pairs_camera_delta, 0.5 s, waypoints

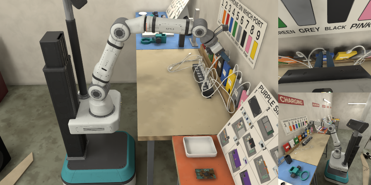R 438 -171 1213, 71 57 42, 1 58 -82, 11. Base. Camera 772, -1 -81 -59

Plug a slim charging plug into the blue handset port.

position x=+1 y=+11 z=+8 grip=-11 | base forward=+0 left=+0 turn_left=+0.0
